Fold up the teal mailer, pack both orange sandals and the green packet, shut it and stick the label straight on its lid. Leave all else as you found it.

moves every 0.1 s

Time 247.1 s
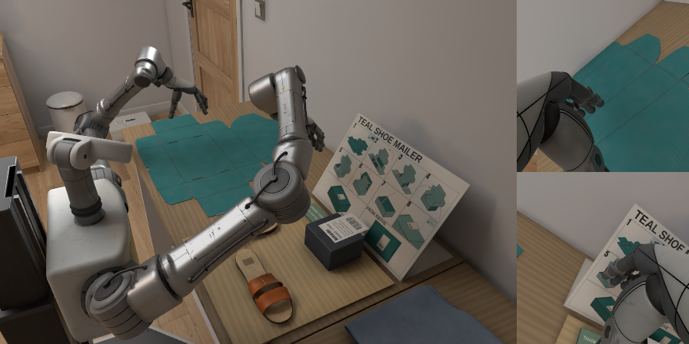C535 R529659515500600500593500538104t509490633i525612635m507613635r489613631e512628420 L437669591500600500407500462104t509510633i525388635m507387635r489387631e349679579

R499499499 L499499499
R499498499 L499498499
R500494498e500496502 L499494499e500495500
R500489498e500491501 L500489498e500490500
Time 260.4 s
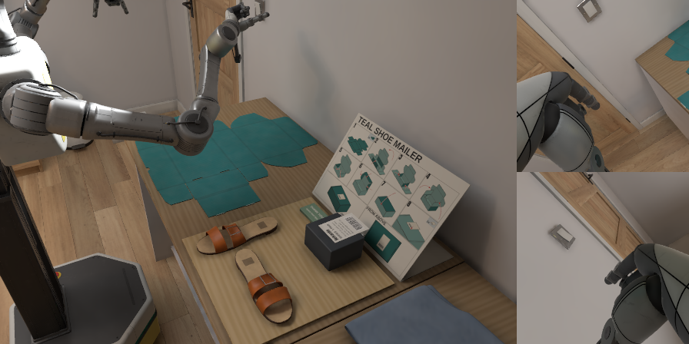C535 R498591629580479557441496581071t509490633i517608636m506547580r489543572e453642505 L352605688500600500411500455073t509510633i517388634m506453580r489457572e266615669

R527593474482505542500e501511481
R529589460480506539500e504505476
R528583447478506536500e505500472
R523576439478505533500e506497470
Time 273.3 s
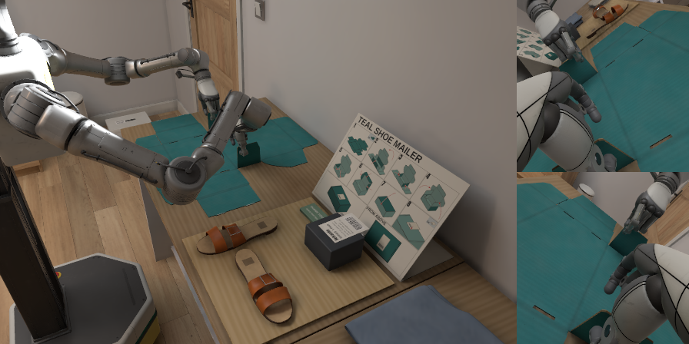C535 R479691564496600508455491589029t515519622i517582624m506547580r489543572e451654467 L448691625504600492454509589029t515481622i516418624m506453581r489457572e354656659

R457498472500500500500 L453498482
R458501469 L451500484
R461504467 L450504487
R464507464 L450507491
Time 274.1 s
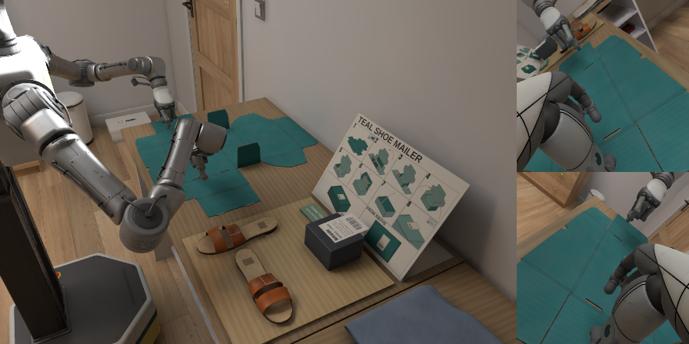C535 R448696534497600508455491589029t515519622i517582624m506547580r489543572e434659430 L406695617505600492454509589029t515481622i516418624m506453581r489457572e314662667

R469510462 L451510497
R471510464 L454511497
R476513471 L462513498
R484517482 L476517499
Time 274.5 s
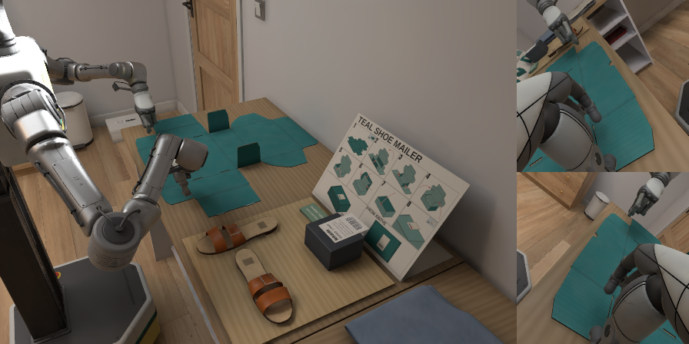C535 R436701520497600508455491589029t515519622i517582624m506547580r489543572e422656415 L388701616505600492454509589029t515481622i516418624m506453581r489457572e294659666

R492519491 L488519500
R498516497 L496516499
R499511499 L498510499
L499504500501500500500
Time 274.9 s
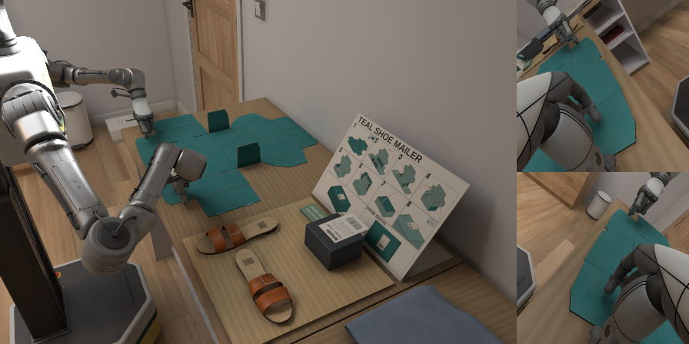C535 R435707518496600508455491589029t515519622i517582624m506547580r489543572e419658413 L386707616504600492454509589029t515481622i516418624m506453581r489457572e291661665

hold
hold
hold
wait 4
R500503500 L500504500
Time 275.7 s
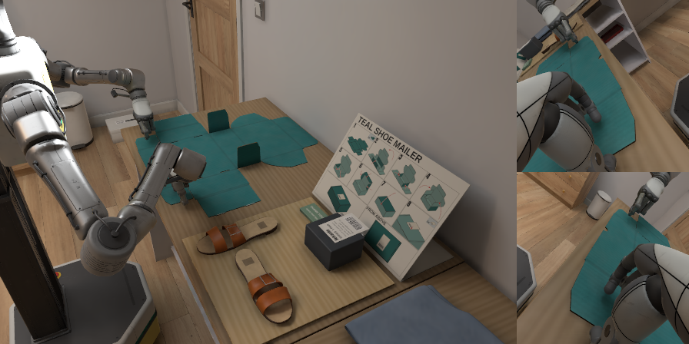C535 R435707518496600508455491589029t515519622i517582624m506547580r489543572e419658413 L386707616504600493455508589029t515481622i516418624m506453581r489457572e291661665

R499507501500501500500 L501508500500501500500
R497506504 L502507497
R496503507 L503503493
R495501509 L503501491
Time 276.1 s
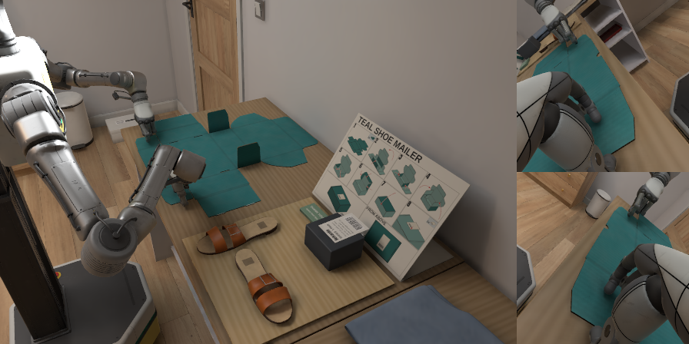C535 R435709520496600508455491589029t515519622i517582624m506547580r489543572e419660414 L387709615504600493455508589029t515481622i516418624m506453581r489457572e292663664

R495500509 L503500491
R496497505 L502497494
R498494503t501504500 L502494496t501496500
R498491502t501506500 L501491497
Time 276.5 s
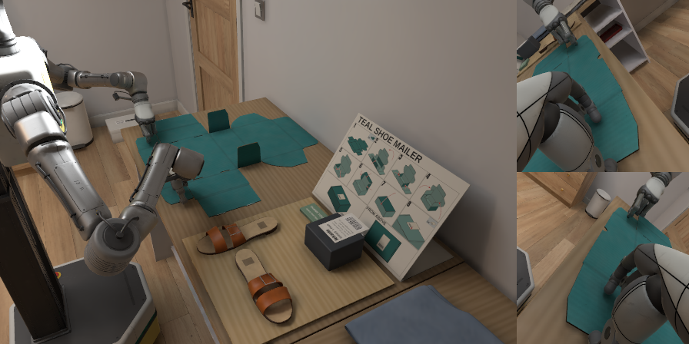C535 R434708522496600508456492589034t514514623i517582624m506547580r489543572e420661416 L388708613503600493455508589034t514485623i516418624m506453581r489457572e294664664

R498488502t502508499 L500487496t501492499
R497484503t502509499 L501483495t501491499
R496480505t502511498 L502480494t502490499
R494478508t502512498 L503479491t502488498
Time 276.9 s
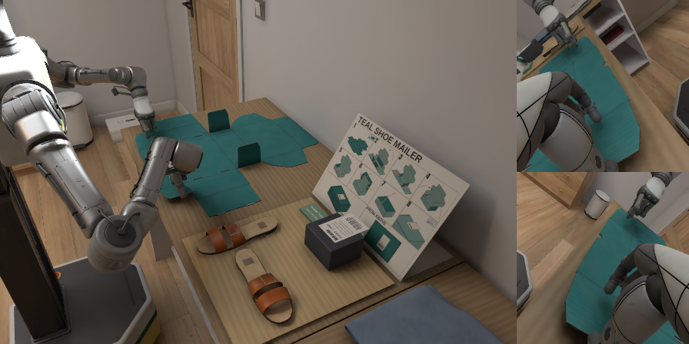C535 R433702523496600508456492589034t514514623i517582624m506547580r489543572e422659416 L389702612504600493455508589034t514486623i516418624m506453581r489457572e296662665

R493479511t502513498 L505479488t502487498e513501501
R492480514t503514498 L506480484t502486498
R490483517 L508483481t502485498
R488487520t503515498 L510487478t503484498
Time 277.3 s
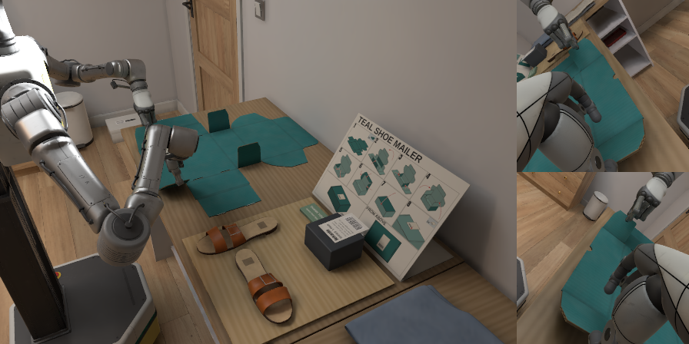C535 R431693528497600507456492589034t514515622i517582624m506547580r489543572e426658420 L391693607504600494455507589035t514486622i516418624m506453581r489457572e302661666

R487491523t503516499 L511490475t503483498
R485496526502499502500t503517499 L512495473497501500500t503482499
R485502526503499503500t503517500 L512501472495501499500t503482500
R484509526504500504500t502513502 L511509472494500498500t502486502
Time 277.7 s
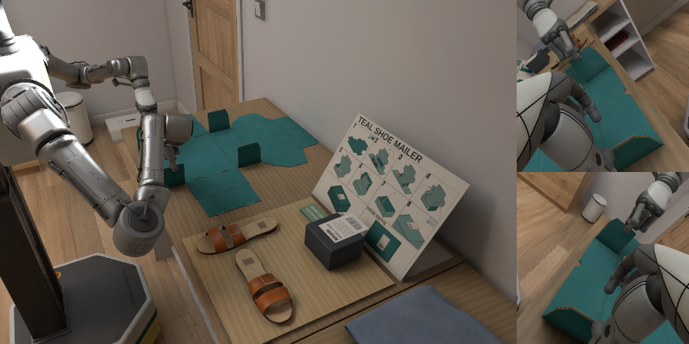C535 R427688537497600508455492589024t516524618i517582624m506547580r489543572e432661430 L396688599504600494455507589024t516476618i516418624m506453581r489457572e313664665

R485510526506501503500t501504502 L511511473494499497500t500495503
R485507523507500502500t500499502 L510508474494500496500t500501502
R487512520507500503500t499496502 L509512476493500496500t499504502
R490517517508500504500t499495501 L508517481492500496500t499506501
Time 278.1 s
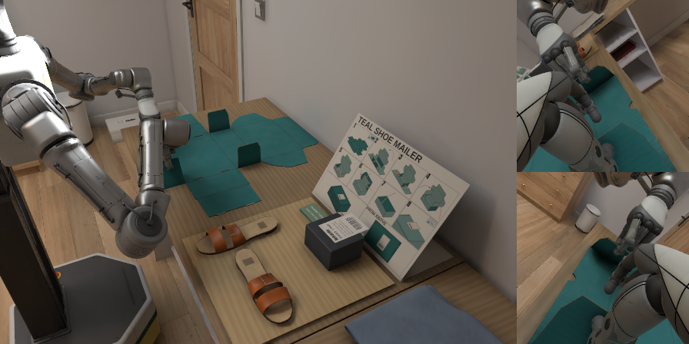C535 R420694549492598516456482588018t516530622i517582624m506547580r489543572e429671437 L401694586508598484456518588018t516470622i516418624m506453581r489457572e316674658

R492520514508500504500t499493501 L507520486492500496500t499507501
R494521510507500503500t499493500e481519502 L504521490494500496500t499507500e490519483
R496520507506500502500t499493500 L502520493495499497500t499506500e490515486
R498515503504500501500t499495500 L501515496496499498500t499505500e492509491
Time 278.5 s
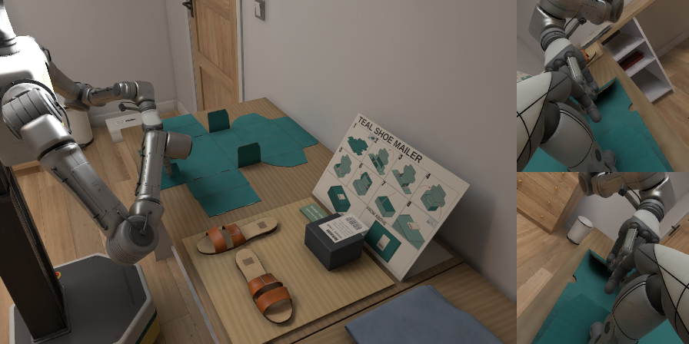C535 R418703554487596525457471586026t515522622i517582624m506547580r489543572e421679437 L404703581512596474457529586026t515477622i516418624m506453581r489457572e312681651

R498510501503500501500t499496500 L500510499498500498500t499505500
R499506499 L499505500
Rt500497500 L499502499
hold
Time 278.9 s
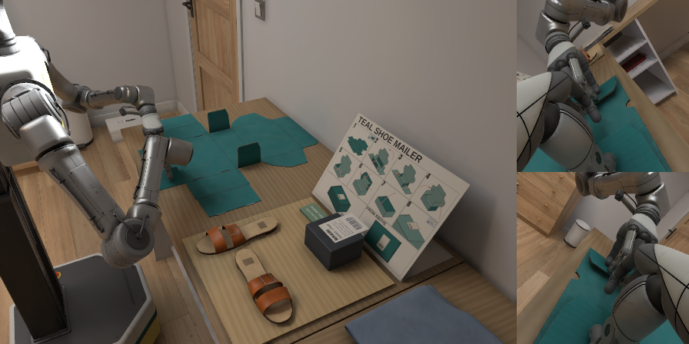C535 R417705555486595528457469585028t515521621i517582624m506547580r489543572e419680437 L404705580514595473457531585028t515480621i516418624m506453581r489457572e311682650

R500498499499501499500 L499499500t499503501
R501486497496501498500 L498487502503500502500
R503473493493500497500t500497501 L495473507507500504500t499503501
R507468484491500496500t500499501 L491468516509500504500
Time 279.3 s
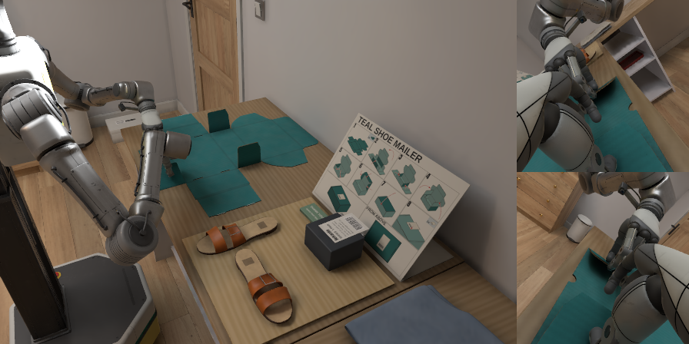C535 R418700553489597523457475587031t514518622i517582624m506547580r489543572e423677437 L403700582511597477456525586030t514482622i516418624m506453581r489457572e314679653

R511471475490500495500 L487471524510500505500
R515481468491499495500t500502500 L483481530509500505500t500499500
R519490467492499496500 L485490534508500504500t500498500e489475519
R524496483495500498500 L501496530505500503500e500484512
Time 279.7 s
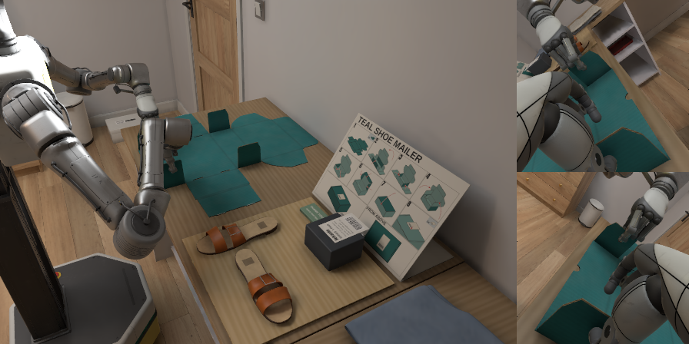C535 R425691540496599510455489589030t514518623i517582624m506547580r489543572e430664430 L397692595505599491455511589030t514482623i516418624m506453581r489457572e312668663

R531498503t500501500 L521498524
R541499515499500500500 L536498524
R547499516 L541498527
R547500506e513494516 L533500534
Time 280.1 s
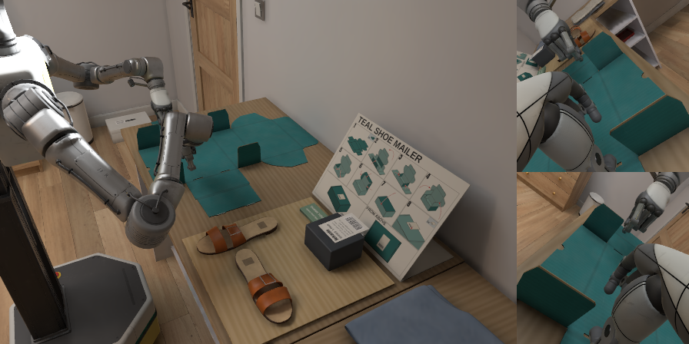C535 R442691544496600507455491589029t514519623i517582624m506547580r489543572e437660436 L410691606503600492455509589029t514481623i516418624m506453581r489457572e321663665

R545501492 L520502541
R539503476 L504504546
R533505464 L491506548
R530507459 L485507548
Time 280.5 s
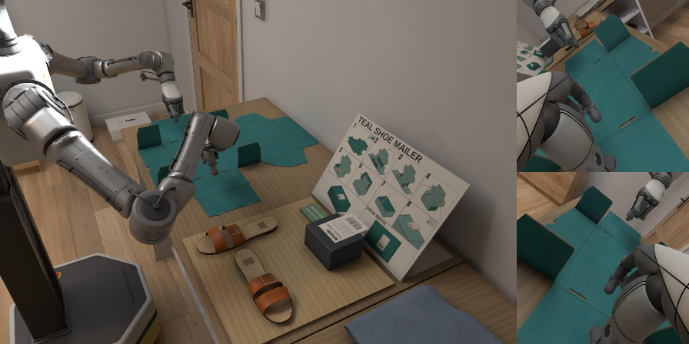C535 R460693535496600508455491589029t514519623i517582624m506547580r489543572e438656433 L414693626504600492455509589029t514481623i516418624m506453581r489457572e319658668

R530508459 L484507548
R530508459 L485508549
R529509459 L485508548
R526510464 L486510542
